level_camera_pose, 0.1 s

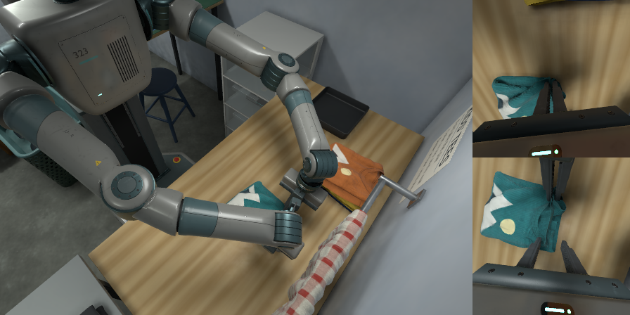R 106 803 244, 0 98 20, 78 12 -61, 52. L 169 806 345, -18 98 -8, 77 9 -64, 8. Base. Camera 1608, 0 82 57, 100 0 0
R527701311500598520578512439052 L542702336482598492577509436008 B500500500

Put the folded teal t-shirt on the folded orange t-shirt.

R527702311499598521578514439052 L542703337482598492577509436006
